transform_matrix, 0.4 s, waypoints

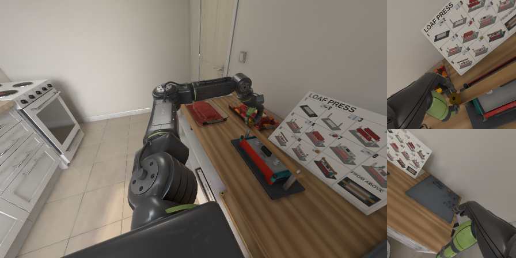R 280 -285 366, 0 0 -100, 100 0 0, 96, tips 15 -12 123, 21 106 124, 4 106 125, -12 107 122, -28 104 102. L 495 494 137, -1 0 -100, -100 0 1, 22, tips 15 -26 124, 24 -64 125, 6 -62 124, -10 -42 56, -22 -42 51. Base. Head 71 37. Camera 48 83 499, 26 75 -61, 94 -33 0
right matrix: 0.000 1.000 -0.001 0.280 1.000 0.000 -0.001 -0.285 -0.001 -0.001 -1.000 0.366; gripper: 0.096; thumb: 0.015 -0.012 0.123; index: 0.021 0.106 0.124; middle: 0.004 0.106 0.125; ring: -0.012 0.107 0.122; little: -0.028 0.104 0.102
left matrix: -0.004 -1.000 -0.011 0.495 -1.000 0.004 0.005 0.494 -0.005 0.011 -1.000 0.137; gripper: 0.022; thumb: 0.015 -0.026 0.124; index: 0.024 -0.064 0.125; middle: 0.006 -0.062 0.124; ring: -0.010 -0.042 0.056; little: -0.022 -0.042 0.051
base: 0.000 0.000 0.000
head: 1.237 0.649

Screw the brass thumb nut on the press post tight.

right matrix: 0.000 1.000 -0.002 0.280 1.000 0.000 -0.002 -0.285 -0.002 -0.002 -1.000 0.365; ring: -0.013 0.107 0.122
left matrix: -0.667 -0.745 -0.014 0.497 -0.745 0.667 0.016 0.493 -0.002 0.021 -1.000 0.136; gripper: 0.007; thumb: 0.016 -0.044 0.119; index: 0.023 -0.055 0.123; middle: 0.006 -0.057 0.123; ring: -0.011 -0.042 0.056; little: -0.021 -0.041 0.051
base: 0.000 0.000 0.001
